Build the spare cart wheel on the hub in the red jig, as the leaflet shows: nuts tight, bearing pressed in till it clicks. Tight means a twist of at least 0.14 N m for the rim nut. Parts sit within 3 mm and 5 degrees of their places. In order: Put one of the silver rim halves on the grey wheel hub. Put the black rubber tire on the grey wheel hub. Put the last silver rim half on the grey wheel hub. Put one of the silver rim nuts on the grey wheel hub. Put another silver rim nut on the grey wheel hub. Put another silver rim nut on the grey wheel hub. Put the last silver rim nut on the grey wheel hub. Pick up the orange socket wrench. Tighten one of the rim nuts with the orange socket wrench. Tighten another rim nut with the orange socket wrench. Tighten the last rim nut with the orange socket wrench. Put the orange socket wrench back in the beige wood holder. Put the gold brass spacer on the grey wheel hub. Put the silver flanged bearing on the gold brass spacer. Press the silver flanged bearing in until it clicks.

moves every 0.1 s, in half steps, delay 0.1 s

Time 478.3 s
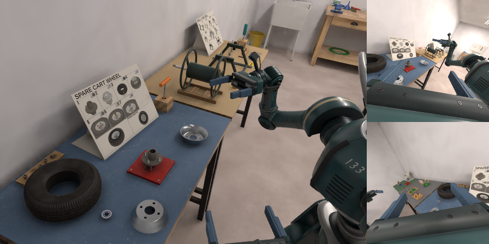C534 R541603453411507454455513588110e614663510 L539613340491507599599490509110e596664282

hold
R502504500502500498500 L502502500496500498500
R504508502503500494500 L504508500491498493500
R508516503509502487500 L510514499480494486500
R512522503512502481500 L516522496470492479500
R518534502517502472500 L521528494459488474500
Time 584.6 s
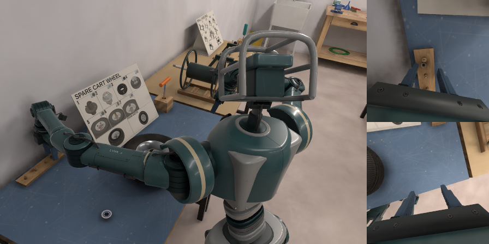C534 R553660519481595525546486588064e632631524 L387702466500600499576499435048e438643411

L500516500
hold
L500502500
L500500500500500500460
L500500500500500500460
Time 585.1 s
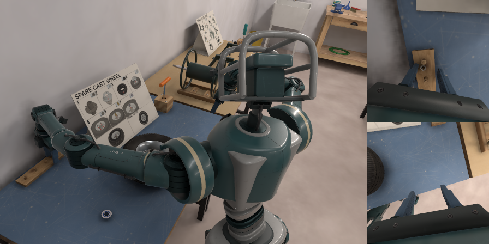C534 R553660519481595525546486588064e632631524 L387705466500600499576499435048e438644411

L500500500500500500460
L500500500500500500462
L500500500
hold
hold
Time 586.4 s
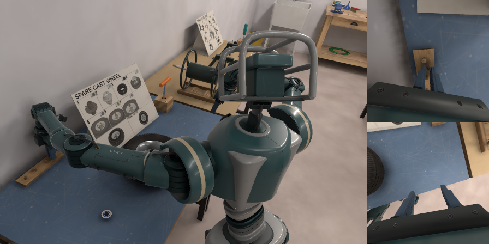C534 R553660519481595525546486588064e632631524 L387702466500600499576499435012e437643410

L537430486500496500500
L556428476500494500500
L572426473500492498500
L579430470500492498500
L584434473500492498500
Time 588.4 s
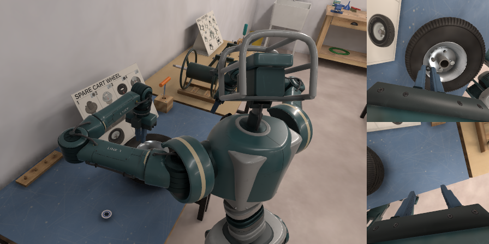C534 R553660519481595525546486588064e632631524 L478677471499600500591501458012e437636409

L554538515502496500500
L531544507
L512544503
L502534502
L500522500
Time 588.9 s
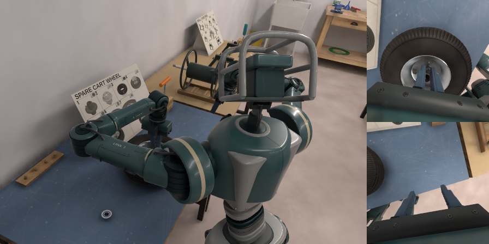C534 R553660519481595525546486588064e632631524 L490687474499600500592501461012e440639418

L500510500
hold
hold
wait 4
L500502498
L500504498498500500500
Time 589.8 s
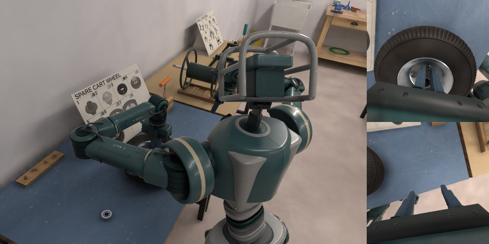C534 R553660519481595525546486588064e632631524 L490690474499600500592501461012e440641418

L500508498
L500508498
L500510498
L500510500
L500508500
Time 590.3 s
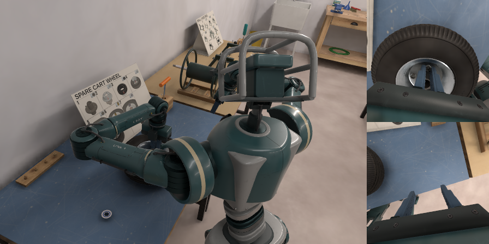C534 R553660519481595525546486588064e632631524 L490692474499600500592501461012e440641418

L500504500
hold
hold
L500502500500500498510
L500502500500500498505
hold
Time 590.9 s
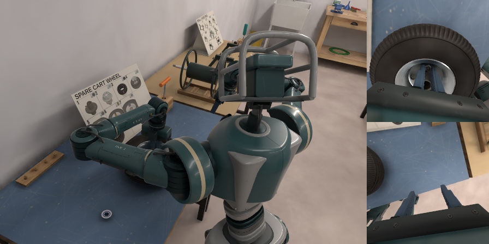C534 R553660519481595525546486588064e632631524 L490693474499600500592500461019e440642418

hold
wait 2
L500490500
L500478500
L500460500
L500446500
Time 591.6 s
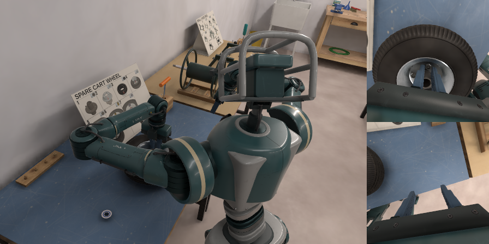C534 R553660519481595525546486588064e632631524 L490690474500600499592500461017e440641417

L500436500
L500438500
L500454500
L500470500
L500486500
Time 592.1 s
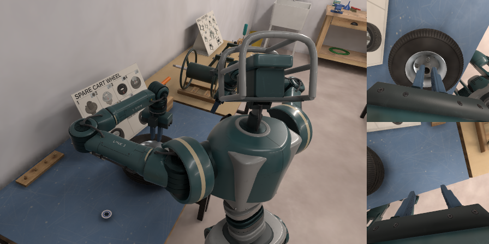C534 R553660519481595525546486588064e632631524 L490676474500600500592500461017e440635418

hold
hold
hold
B501499503
B504495513
B508490527
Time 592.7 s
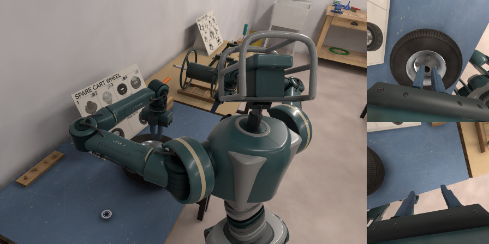C534 R552660519481595525545486588064e632631524 L490675474500600500592500462017e440634419

B513485541
B517481553
B521477564
B523475572
B524474576
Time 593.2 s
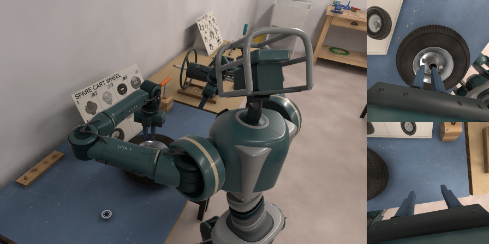C534 R536660527477595521529486595064e616631543 L482675471500600500598500479017e443634409

B525473578
B525473576
B523475571
B520478563
B517482554
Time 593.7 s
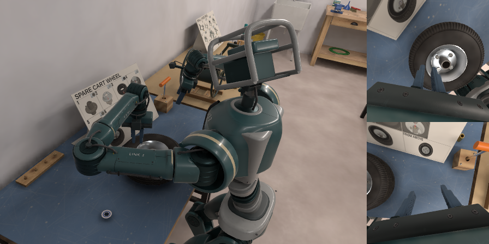C534 R508660533472595514502486599064e581631570 L472675465500600499600500506017e450634394

B513486542
B508490528
B504495514
hold
hold
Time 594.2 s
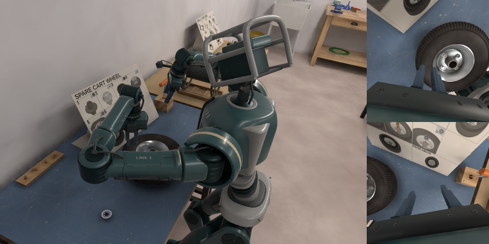C534 R496660533471595511491486599064e561631579 L468675461500600499599500517017e455634388

hold
hold
R499500512498502498500 L493498491500496502500
R499498526498506496500 L482496478500490504500
R497498549495512494500 L468490461501480508500
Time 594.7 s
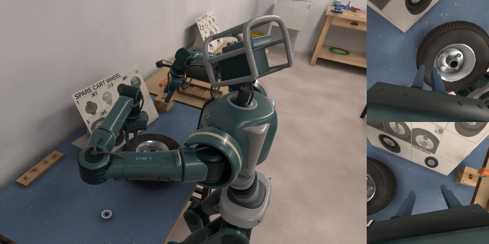C534 R496660534471595511492487599064e561631579 L467675460499600500598501519017e455634387

R497496569491518491508 L454486444503472512500
R497496591489524487500 L438484428506464516500
R496496603489528487517 L429482417506458517500
R495494611490528485500 L425480411506454517500
R496494613490530485510 L424478409508454517500
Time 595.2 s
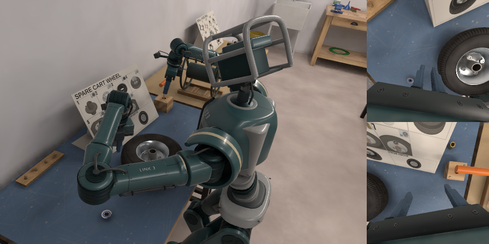C534 R496659555482598506511496599081e568632581 L452671443487599502587511547017e460633370

R493494611492530485500 L427478411510456519500
R493494609494528484510 L429478413512458519500
R494494597494526484500e481486496 L436482422512462515500
R496496581497522488510e483474496 L445486435509468513500
R496496559499516492500e485474495 L461490454507476509500
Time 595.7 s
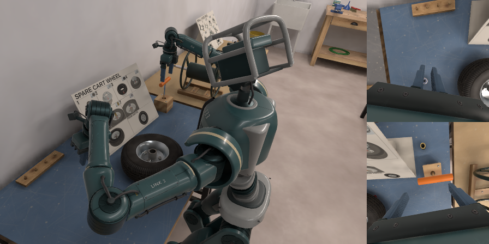C534 R495657582497600500535501594105e566631580 L434665421472596504562515577017e472633350

R498496538499510494500e487482495 L475492468505486506500
R498496518 L486494485502494504500e509496491
hold
R500500500
L502502500
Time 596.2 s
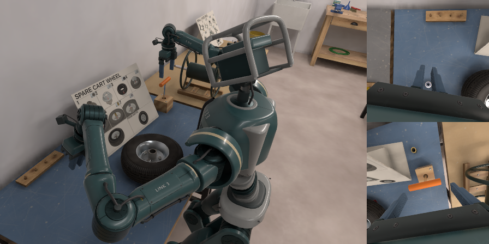C534 R495656589501600500540500591110e564627579 L429664415467594504554515583017e476632346

hold
hold
hold
R498506496
R495512492502500500500
R495524490
